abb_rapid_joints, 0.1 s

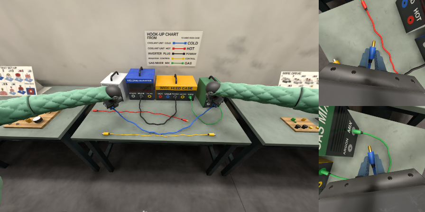R joints 89 54 -104 106 -123 88 -65, 805 -388 933, 27 -43 -86, -85 -52 0, 16. L joints 77 60 -89 115 -130 93 -71, 743 389 932, 30 40 -87, 79 -61 0, 16. Torso joints 706. Base. Head 3 40. Camera 148 4 1474, 76 4 -65, 5 -100 0
T_ROB_R: MoveAbsJ [89.2,54.2,-103.9,106.1,-123.1,87.8,-65.0], vmax, fine, tool0;
T_ROB_R: g_MoveTo 16.4;
T_ROB_L: MoveAbsJ [76.6,60.4,-89.4,115.5,-129.6,92.7,-70.5], vmax, fine, tool0;
T_ROB_L: g_MoveTo 16.4;
Set_torso [705.8];
Set_base [0.0,0.0,0.0];
Set_head [2.9,40.3];

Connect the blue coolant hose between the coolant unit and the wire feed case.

T_ROB_R: MoveAbsJ [89.7,49.7,-104.5,102.6,-123.2,84.3,-70.4], vmax, fine, tool0;
T_ROB_R: g_MoveTo 0.0;
T_ROB_L: MoveAbsJ [77.2,61.3,-89.8,112.5,-130.6,86.3,-79.9], vmax, fine, tool0;
T_ROB_L: g_MoveTo 0.1;
Set_torso [707.1];
Set_base [-0.1,0.0,0.0];
